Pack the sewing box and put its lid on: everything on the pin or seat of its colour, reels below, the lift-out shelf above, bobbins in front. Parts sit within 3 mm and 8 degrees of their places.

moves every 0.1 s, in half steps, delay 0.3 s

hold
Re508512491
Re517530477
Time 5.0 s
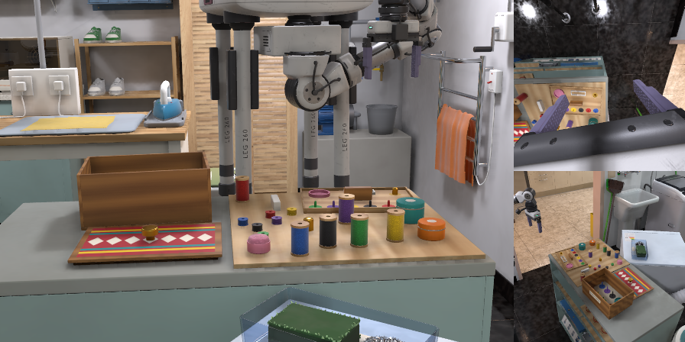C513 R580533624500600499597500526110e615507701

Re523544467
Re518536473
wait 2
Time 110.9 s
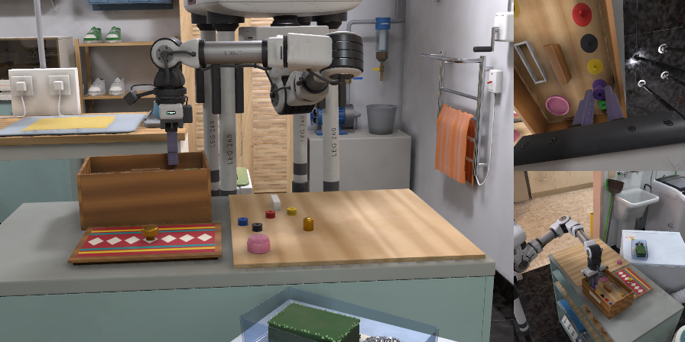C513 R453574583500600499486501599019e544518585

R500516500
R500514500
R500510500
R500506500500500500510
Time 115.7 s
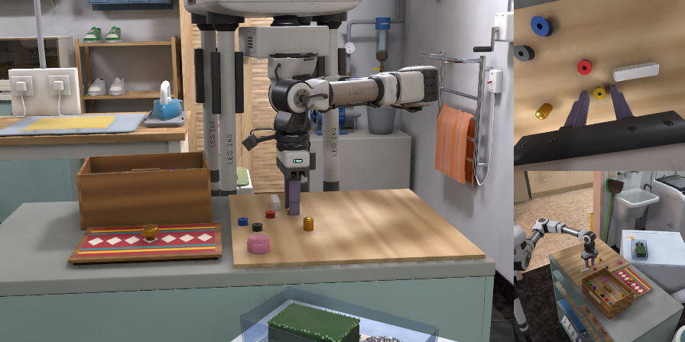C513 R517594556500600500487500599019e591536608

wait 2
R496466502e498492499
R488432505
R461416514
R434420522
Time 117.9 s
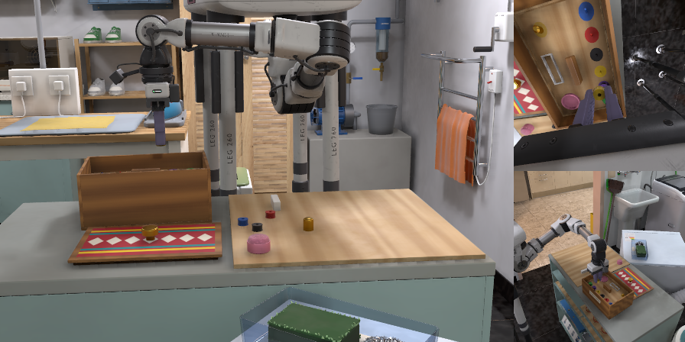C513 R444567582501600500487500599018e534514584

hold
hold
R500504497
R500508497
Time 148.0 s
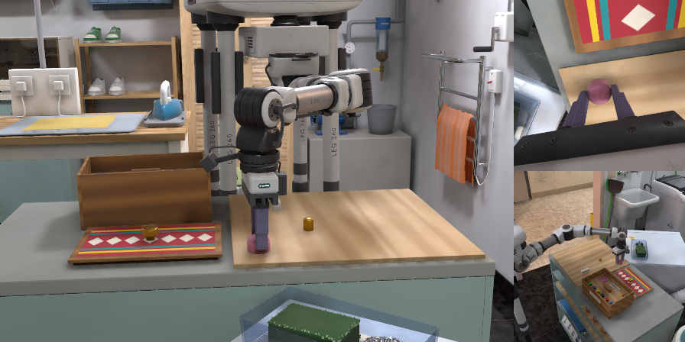C513 R500593505500600500486500599038e549535582

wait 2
R495474509
R487446521
R473428540
R460430558
R453434570
R452438575
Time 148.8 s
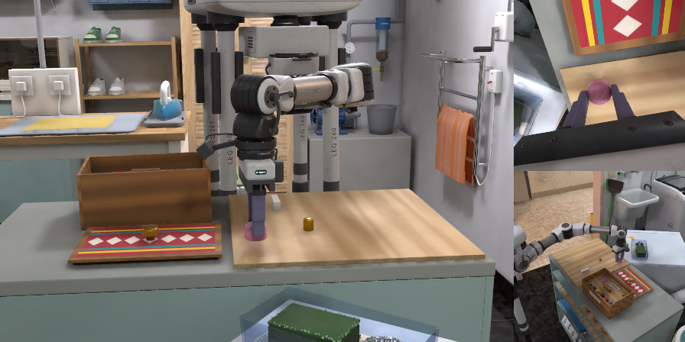C513 R496582511500600500486500599038e550530583

R452440575
R449440575
R450442576
R450442576
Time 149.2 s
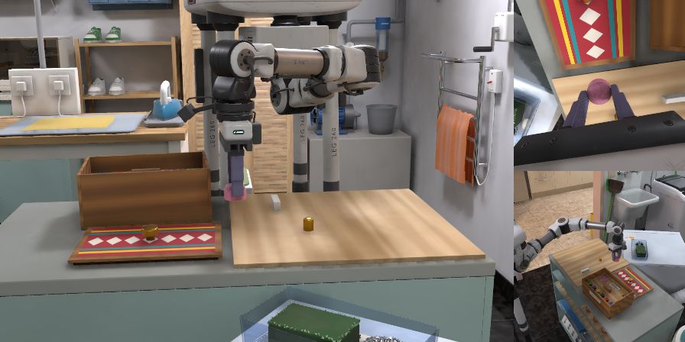C513 R486569526500600499486501599038e553522586

R450442576501500498500
R448446576
R445452579
R447462581
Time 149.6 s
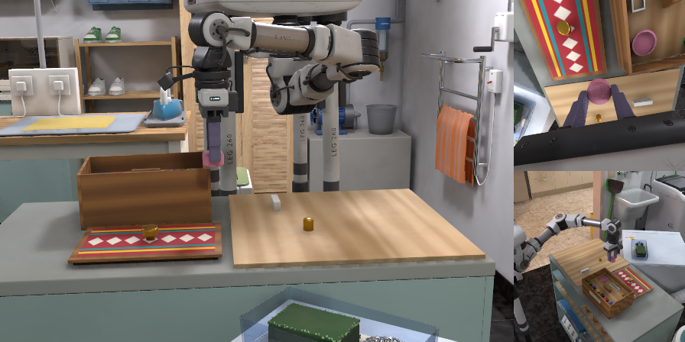C513 R477558540500600499486501599038e552514588

R452496575
R461536561
R476574534e500534484
R491592511
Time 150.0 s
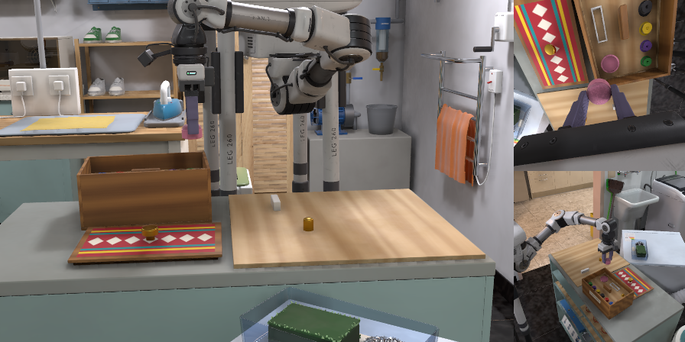C513 R465553558500600499486501599038e548509590

R500586500502498501500
R501564498
R500534500
hold
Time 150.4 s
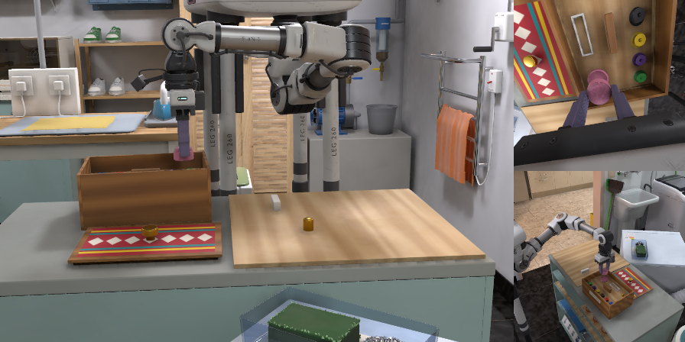C513 R463568561500600500485500599038e549516587

hold
hold
R501504498
R503508497
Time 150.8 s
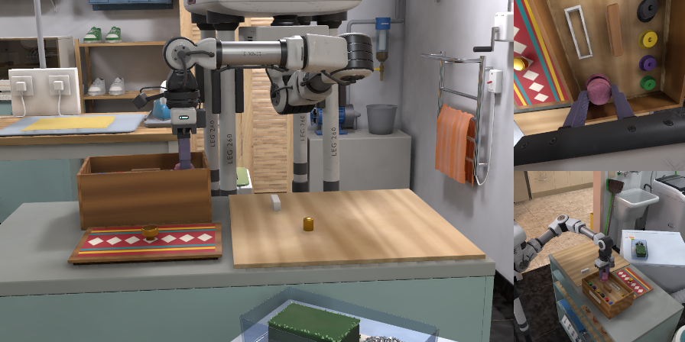C513 R463573561500600500485500599038e550518586

R503516497499500502500
R501518498
R501518498
R500514500
R500510500
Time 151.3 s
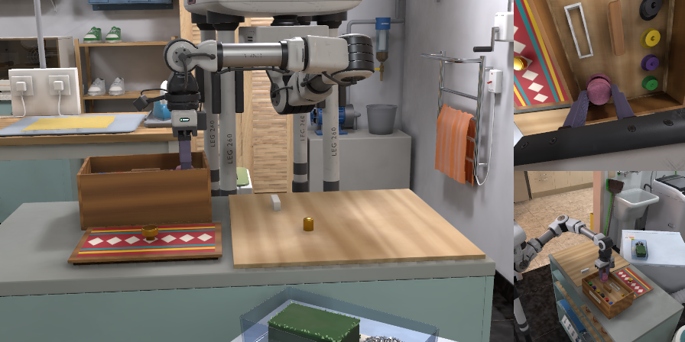C513 R463575560499600500485500599038e550519586

R500506500500500500510
R500502500500500500506
hold
hold
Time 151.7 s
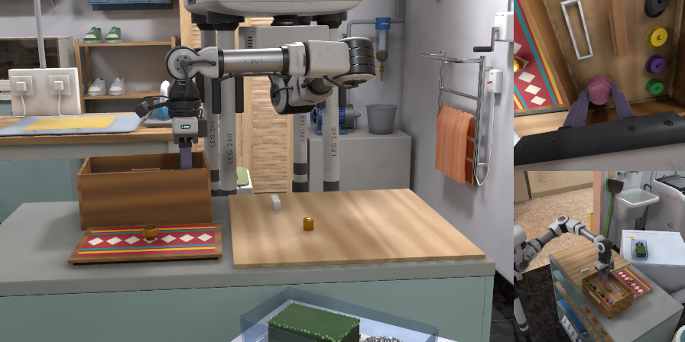C513 R463577560499600500485500599038e551520586

R500502500
hold
hold
hold
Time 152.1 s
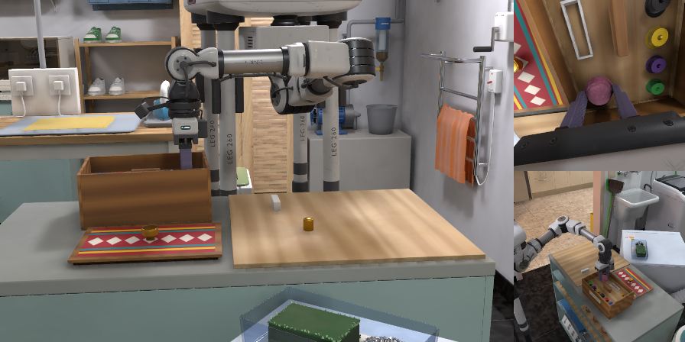C513 R463578560499600499485500599044e551521586

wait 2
R500468500
R503438500
R522426505500498500500
R540440508500492500500
R542466510501480498500
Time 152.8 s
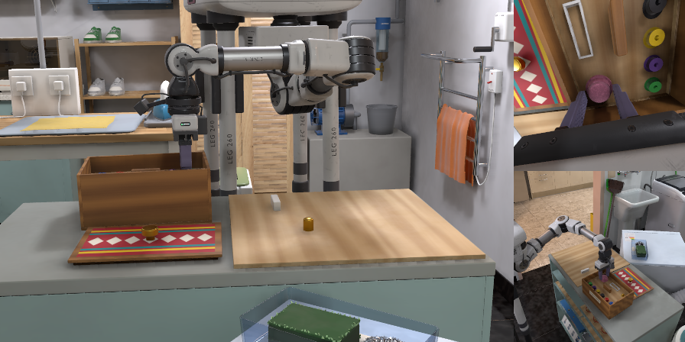C513 R463570560499600499485501599044e550518586

R530488508501468498500
R525500505501462498500
R525504505500462500486
R529506506500462500500e529510509
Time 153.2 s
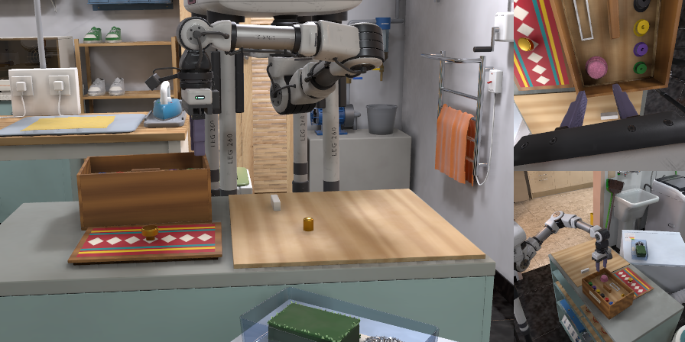C513 R471563562500600500469500595044e557513591

R532508506500462500500e529526504
R533510505501462498500e529520506
R533512507501464498500
R535514509500464500500
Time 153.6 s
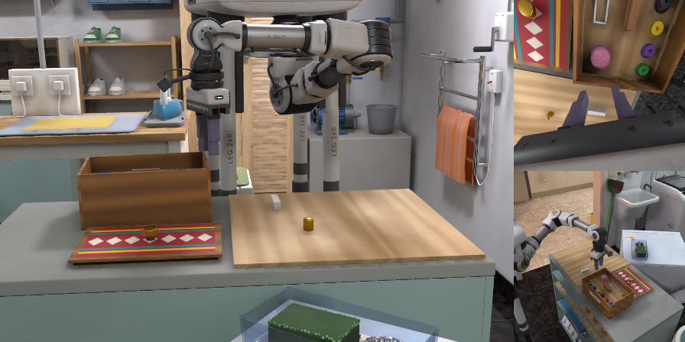C513 R477565563499600499444500583030e562514593

R538516508500462500500
R539516507500462500500
R540516508501462498500
R538516508500462500500
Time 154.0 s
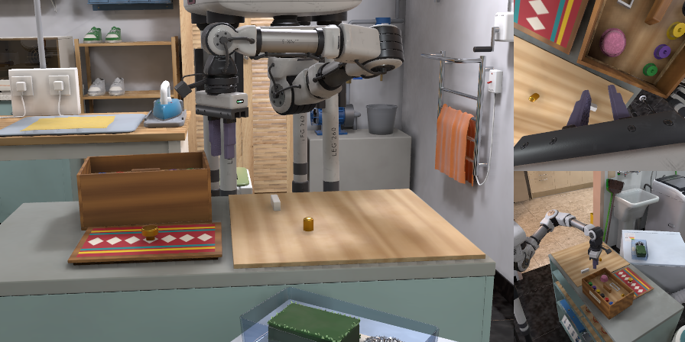C513 R484567565500600500426500567030e569514596

R538516508500462500500
R535516509500462500500e531518516
R533516507501462498500e530534508
R530518505501464498500e526526509
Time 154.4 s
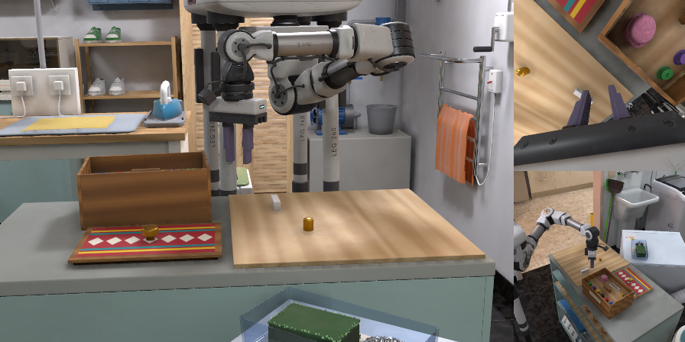C513 R493571567500600499409500541030e576513602

R530516505500464500500
R526514507500462500500
R526514507500462500500
R530520508500468500500
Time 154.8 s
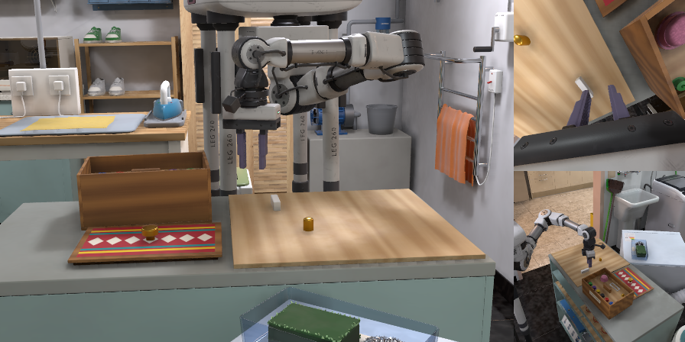C513 R499575568500600500401500515030e581518604

R536528507501474498500
R534536506500484500500
R526542507500494500500
R515530505
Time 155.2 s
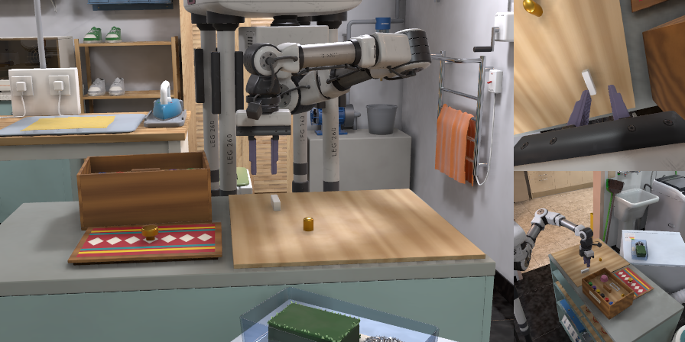C513 R505578569500600500400500495030e586517609

R504512501
hold
hold
R503512500
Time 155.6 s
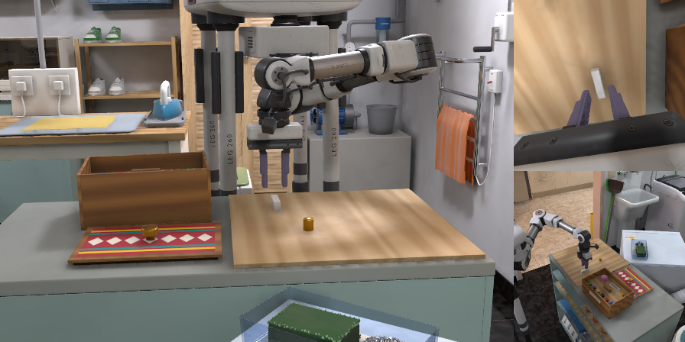C513 R508584570500600500400500492030e589520611

R503524500
R503532500
R500530500
R500524500
R500516500500500500469
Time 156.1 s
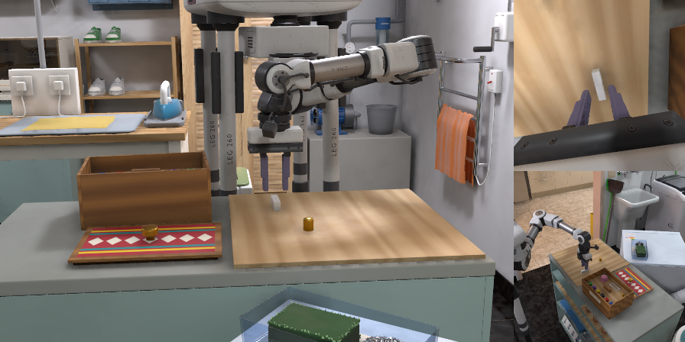C513 R509588570500600500400500492030e589522611

R500510500
hold
R500502500
hold
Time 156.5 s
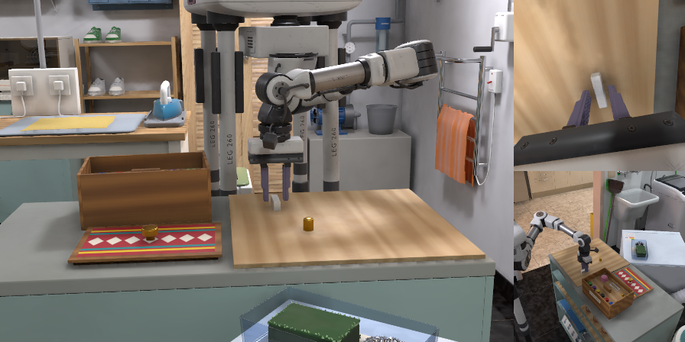C513 R509592570500600500400500492030e589523610

hold
hold
hold
R500468500
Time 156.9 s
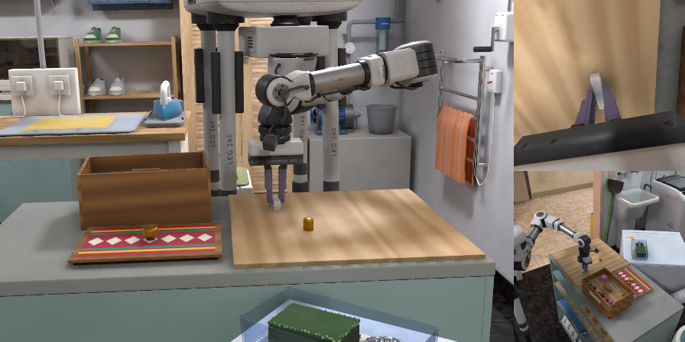C513 R509592570500600500400500492014e589523610

R496436499
R480412496
R461412493500502500500
R451432490500512500500e461476472
R451456490500522500500
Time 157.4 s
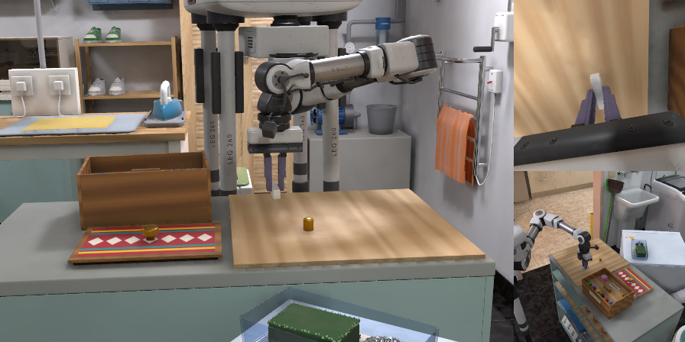C513 R506579570500600500400500492014e588518611

R457474489500532500500
R461480490500536500500
R460482492500538500500
R457482492500538500500
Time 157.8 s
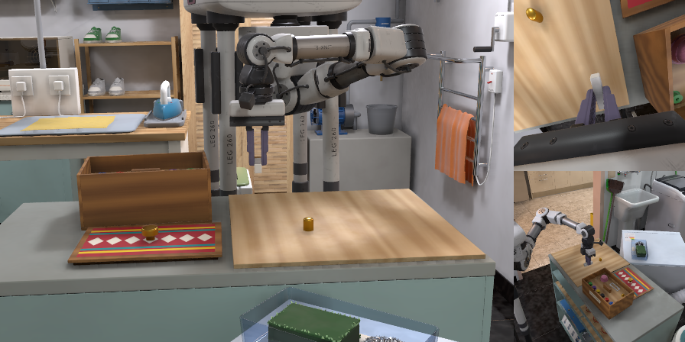C513 R497570568500600500400500506014e580514605

R454484489500540500500
R451484490499540502500
R448484490499538502500
R447484488500538500500
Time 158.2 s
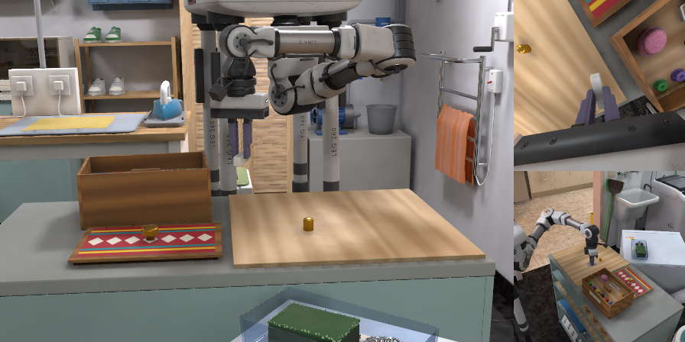C513 R489567566501600500406501534014e572515598

R442486487500538500500
R441486486499538502500
R441486486499538502500
R442488487500538500500
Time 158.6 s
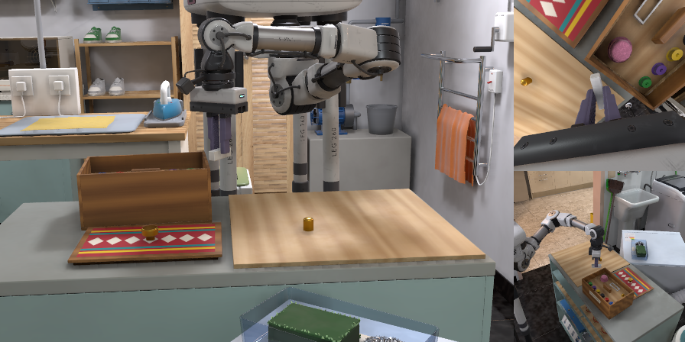C513 R477563563500600500419500558014e562515592

R444490489498538499500
R447490488497538500500
R451492490499538502500
R454494489500538500500
